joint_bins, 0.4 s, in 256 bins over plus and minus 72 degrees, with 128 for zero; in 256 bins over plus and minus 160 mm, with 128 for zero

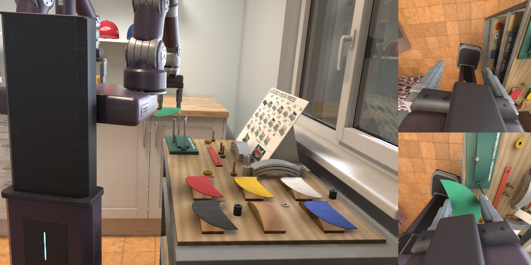R joints 1 12 36 102 -1 30 -28, 400 -196 207, -1 -1 -100, 47 -88 0, 66. L joints -10 14 9 116 0 40 10, 393 131 289, 0 0 -100, 0 -100 0, 94. Torso joints 850. Base. Camera -1018 -489 455, 96 11 -24, 13 -99 6

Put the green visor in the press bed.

125 131 126 124 127 130 124 152 128 128 128 128 128 128 128 255 128 128 128 128
